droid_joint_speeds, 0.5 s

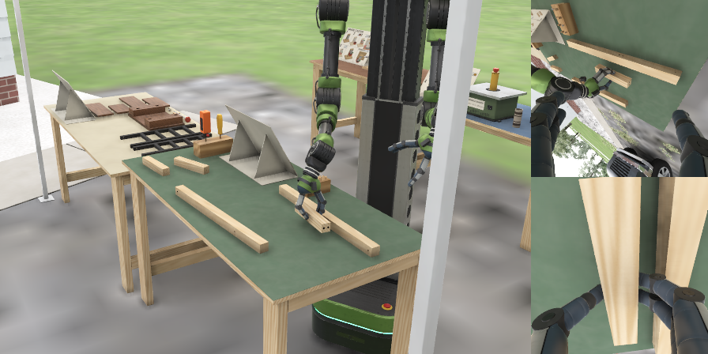R joints -20 13 64 -33 -49 -105, 581 -71 860, 10 18 -98, -82 57 2, 29, tips 0 -22 144, 12 24 146, -12 24 146. L joints 19 5 109 16 -91 -125, 529 236 1097, 13 -71 -70, 55 63 -54, 126, tips 0 75 145, 12 -74 147, -12 -74 147. Torso joints 811. Base. Camera 2385 701 1815, -81 -44 -38, -47 88 0

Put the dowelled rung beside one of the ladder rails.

[0.01, 0.08, -0.28, -0.08, 0.17, 0.14, 0.89, 0.000, 0.000, 0.000, 0.000, 0.000, 0.000, 0.000, 0.000, 0.000, 0.00, 0.00, 0.00, 0.00, 0.00, 0.00, 0.00, 0.000, 0.000, 0.000, 0.000, 0.000, 0.000, 0.000, 0.000, 0.000, 0.000, 0.000, 0.000, 0.000]
